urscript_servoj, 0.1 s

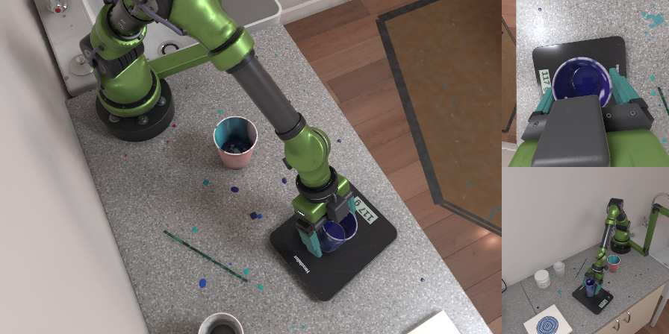R joints -26 30 5 105 -32 21 31, 461 233 74, 45 13 -88, 29 -96 0, 86. Camera 580 -15 829, -37 21 -91, 44 90 2
servoj([-0.4468, 0.5318, 0.0818, 1.8403, -0.5640, 0.3740, 0.5330])
rq_move(22)

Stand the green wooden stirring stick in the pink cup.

servoj([-0.4386, 0.5023, 0.0928, 1.8544, -0.5595, 0.3921, 0.5184])
